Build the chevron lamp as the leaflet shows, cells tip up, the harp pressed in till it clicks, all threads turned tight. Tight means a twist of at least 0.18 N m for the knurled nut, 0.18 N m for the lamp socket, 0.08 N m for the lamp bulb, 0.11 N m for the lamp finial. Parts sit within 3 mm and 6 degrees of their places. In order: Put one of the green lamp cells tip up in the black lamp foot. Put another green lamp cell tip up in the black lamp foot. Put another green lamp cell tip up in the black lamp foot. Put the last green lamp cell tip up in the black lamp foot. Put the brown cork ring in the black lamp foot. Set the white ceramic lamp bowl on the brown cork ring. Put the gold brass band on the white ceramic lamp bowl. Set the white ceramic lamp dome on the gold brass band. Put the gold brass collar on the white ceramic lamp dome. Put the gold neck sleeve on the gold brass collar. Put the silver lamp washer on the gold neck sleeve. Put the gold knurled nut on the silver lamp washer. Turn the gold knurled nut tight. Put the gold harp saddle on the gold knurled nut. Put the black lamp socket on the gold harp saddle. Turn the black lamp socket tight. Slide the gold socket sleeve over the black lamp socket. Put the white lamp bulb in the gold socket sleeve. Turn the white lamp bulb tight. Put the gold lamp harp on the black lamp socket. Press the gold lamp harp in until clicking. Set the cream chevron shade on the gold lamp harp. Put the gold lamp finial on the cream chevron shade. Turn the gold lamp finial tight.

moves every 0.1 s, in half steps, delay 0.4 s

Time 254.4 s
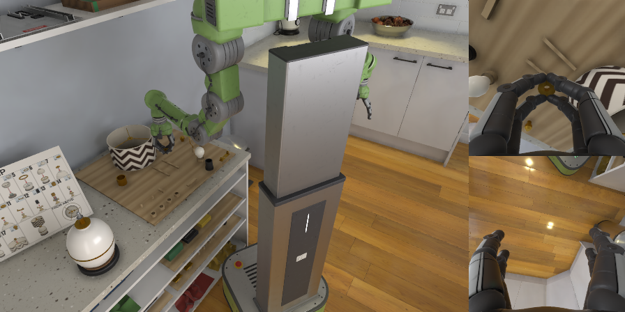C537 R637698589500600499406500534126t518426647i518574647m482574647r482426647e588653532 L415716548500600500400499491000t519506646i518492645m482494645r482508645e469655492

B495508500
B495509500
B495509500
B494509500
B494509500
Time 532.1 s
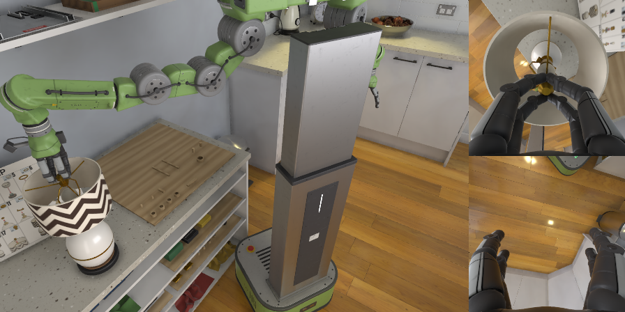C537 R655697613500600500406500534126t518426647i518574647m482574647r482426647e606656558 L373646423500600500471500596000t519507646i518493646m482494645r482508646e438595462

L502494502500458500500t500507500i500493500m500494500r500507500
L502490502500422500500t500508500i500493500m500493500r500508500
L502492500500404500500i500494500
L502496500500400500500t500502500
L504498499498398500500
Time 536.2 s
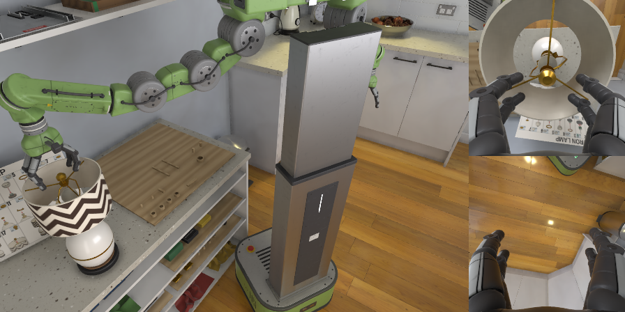C537 R655697613500600500406500534126t518426647i518574647m482574647r482426647e606656558 L369647426500600500438500421073t518550646i518461642m482460642r482540642e434602462

Lt500488488i500504499m500504499r500496499
L504498501t500490492
Lt500491496m500503500
Lt500503502i500503499m500503499r500497499
Lt500497500i500501500m500501500r500499500
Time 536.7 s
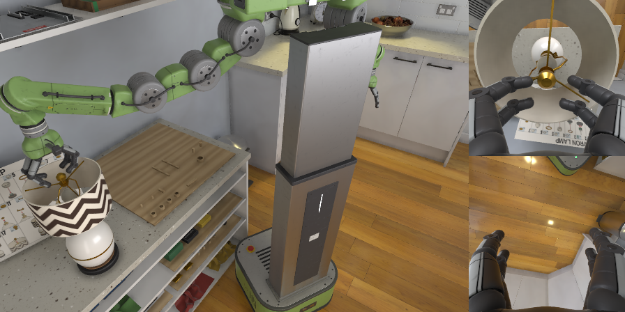C537 R654697613500600500406500534126t518426647i518574647m482574647r482426647e606656558 L369648426500600500438500421044t518533635i518473631m482473631r482527631e434603462

Lt500496498i500504499m500504499r500496499
Lt500491496i500508497m500508497r500492497
Lt500499499i500499500m500499500r500501500
hold
Li500495502m500495502r500505502
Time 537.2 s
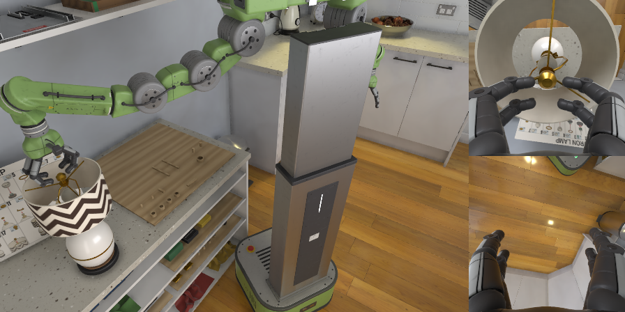C537 R654697613500600500406500534126t518426647i518574647m482574647r482426647e606656558 L369648426500600500438500421033t518526631i518476630m482476630r482524630e434603462

hold
Lt500497501i500502501m500502501r500498501
Lt500493500i500505500m500505500r500495500
Lt500494500
L504500499500498502500i500505500m500505500r500495500
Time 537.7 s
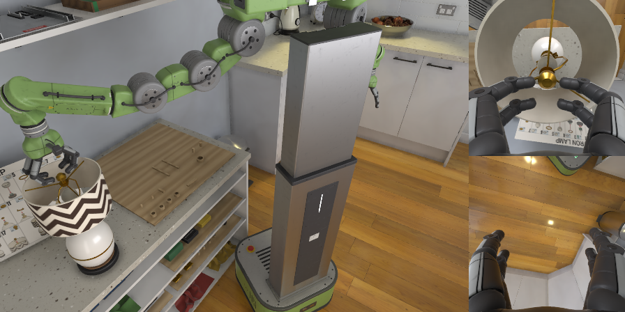C537 R654697613500600500406500534126t518426647i518574647m482574647r482426647e606656558 L369648426500600500438500421033t518524630i518476630m482476630r482524630e434603462

Lt500503500i500505500m500505500r500495500
Li500499500m500505500r500495500
Li500499500m500505500r500495500
Lm500505500r500495500
L502498500500504500500m500505500r500495500
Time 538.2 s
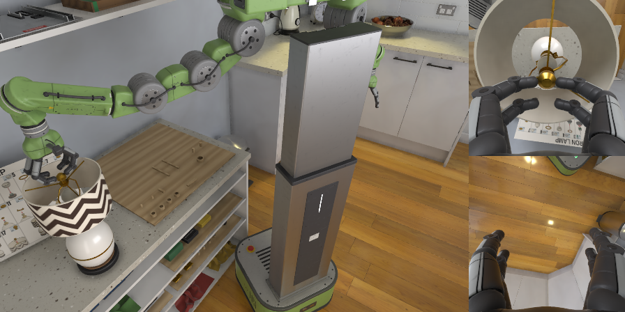C537 R654697613500600500406500534126t518426647i518574647m482574647r482426647e606656558 L369648426499600500439500421023t518520631i518481631m482482631r482518631e435603462

L503498504500518500500t500495499i500505498m500504498r500496498
L505498505500534500500t500488495i500515492m500512492r500488492
L507498505500542500500t500483492i500523487m500518487r500482487
L509496504498542500500t500484491i500524486m500517488r500483488
L509496504498542500500t500483491i500525485m500517489r500483489
